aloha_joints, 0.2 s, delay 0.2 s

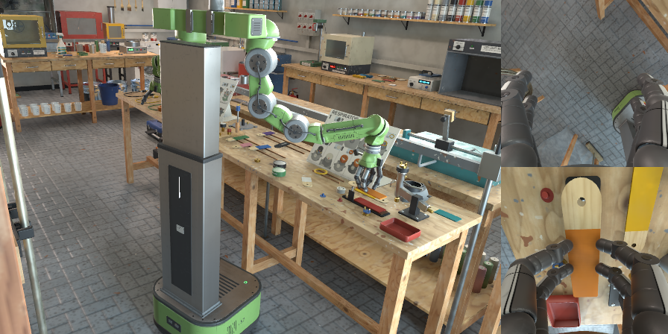R joints 66 5 43 57 132 132 82, 274 -625 905, 0 0 -100, 96 -28 0, 27, tips 18 -21 146, 18 22 146, -18 22 146, -18 -24 147. L joints 72 -25 74 74 49 -132 97, 213 610 1028, 9 30 -95, 52 -83 -21, 126, tips 18 74 147, 18 -74 147, -18 -74 147, -18 74 147. Torso joints 780. Base. Camera -1249 -1201 1574, 74 57 -37, 63 -78 5
[1.264, -0.434, 1.294, 1.287, 0.851, -2.312, 1.695, 1.00, 0.018, 0.074, 0.147, 0.018, -0.074, 0.147, -0.018, -0.074, 0.147, -0.018, 0.074, 0.147, 1.147, 0.084, 0.753, 0.997, 2.296, 2.309, 1.435, 0.22, 0.018, -0.021, 0.146, 0.018, 0.022, 0.146, -0.018, 0.022, 0.146, -0.018, -0.024, 0.147, 0.780, 0.000, 0.000, 0.000]

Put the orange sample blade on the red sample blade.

[1.264, -0.434, 1.293, 1.288, 0.850, -2.311, 1.694, 1.00, 0.018, 0.074, 0.147, 0.018, -0.074, 0.147, -0.018, -0.074, 0.147, -0.018, 0.074, 0.147, 1.147, 0.080, 0.736, 1.009, 2.315, 2.281, 1.454, 0.10, 0.018, -0.014, 0.143, 0.018, 0.009, 0.142, -0.018, 0.008, 0.141, -0.018, -0.008, 0.141, 0.780, 0.000, 0.000, 0.000]
